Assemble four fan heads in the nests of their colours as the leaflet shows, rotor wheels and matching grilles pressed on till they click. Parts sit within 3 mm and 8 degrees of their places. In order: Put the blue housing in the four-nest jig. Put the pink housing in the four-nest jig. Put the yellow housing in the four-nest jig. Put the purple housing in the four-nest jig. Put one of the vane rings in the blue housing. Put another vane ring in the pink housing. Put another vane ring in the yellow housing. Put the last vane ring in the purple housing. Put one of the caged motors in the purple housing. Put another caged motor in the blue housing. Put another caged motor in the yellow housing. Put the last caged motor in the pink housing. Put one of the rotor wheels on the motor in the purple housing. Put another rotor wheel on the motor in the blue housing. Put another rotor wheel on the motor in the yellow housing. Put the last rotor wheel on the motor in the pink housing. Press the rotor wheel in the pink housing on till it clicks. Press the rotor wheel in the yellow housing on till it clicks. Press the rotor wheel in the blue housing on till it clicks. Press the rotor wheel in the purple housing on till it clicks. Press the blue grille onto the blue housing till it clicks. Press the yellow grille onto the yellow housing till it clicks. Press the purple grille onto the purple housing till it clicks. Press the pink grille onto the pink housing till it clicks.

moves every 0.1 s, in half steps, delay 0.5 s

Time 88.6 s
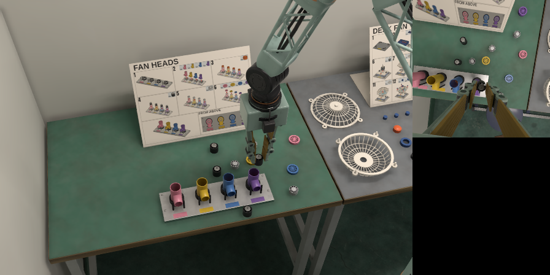C548 R536795494501600502598499522028e572604460

hold
hold
R500506500
R500510502
R500512502
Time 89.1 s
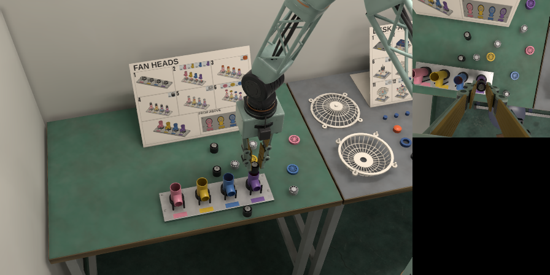C548 R534798492500600500598500522028e570605461

R500510500
R500512500
R500512500
R500510500
R500510500
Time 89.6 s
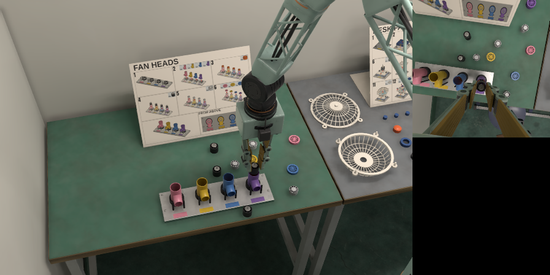C548 R534800492500600500598500522028e569607462

R500512500
R500512500
R500510500
R500510500
R500508500
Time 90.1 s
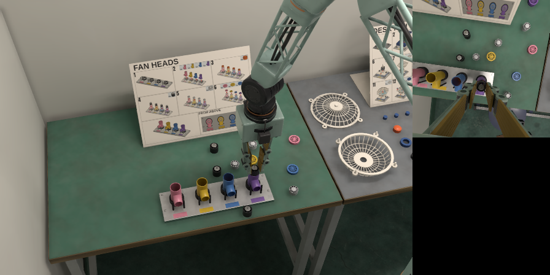C548 R534803492500600500598500522028e568609463

hold
hold
R500498500500500500524
hold
hold
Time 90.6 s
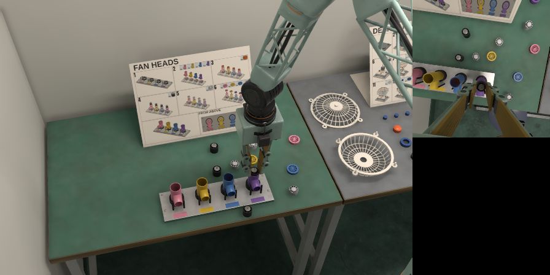C548 R534806492500600500598500522028e566611464

hold
hold
hold
R500500498
R496492490
R494482477
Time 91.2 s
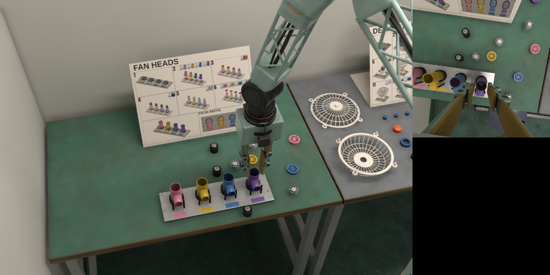C548 R534806492500600500598500522052e566611464

R487480445
R482490414
R478508402
R479526410
R486546439
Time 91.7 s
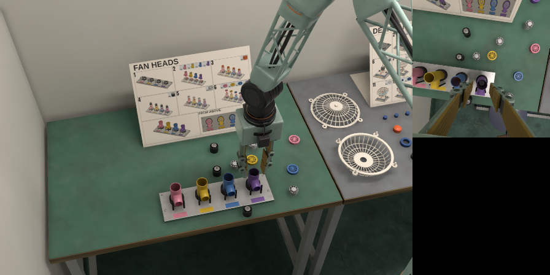C548 R533804489500600500598500522052e566609462

R493552469
R498542488
R499528496
hold
R500504502
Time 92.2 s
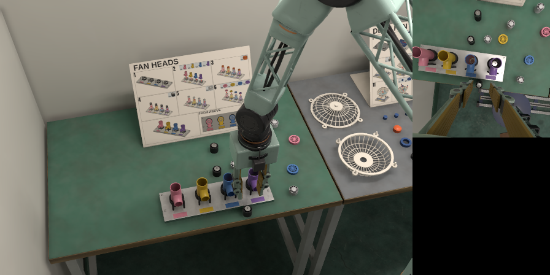C548 R528808468500600501598499522052e556610449

hold
hold
R500512502
R500524502
R498532502
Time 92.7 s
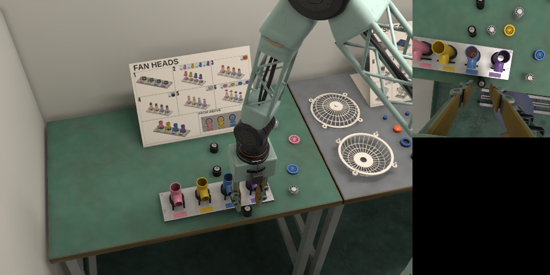C548 R528814466500600500598500522052e552615451

R500530500
R500522500
R500514500
R500506500
hold
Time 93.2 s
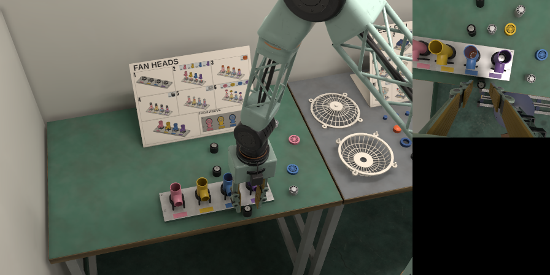C548 R528819467500600500598500522052e549619453

hold
R500500500500500500471
hold
hold
hold
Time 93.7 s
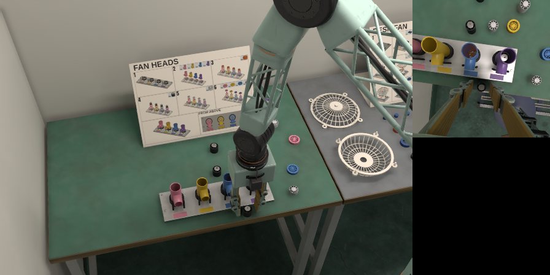C548 R528822467500600500598500522052e547622455

hold
hold
R500498500
R500488500
R500472500
R497444505
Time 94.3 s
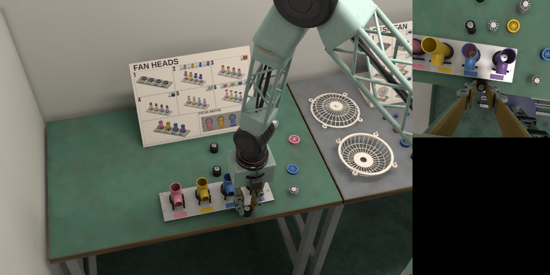C548 R528822467500600500598500522028e547622455

R488420516
R474410537
R459416557
R452434567
R452456567
R459484557
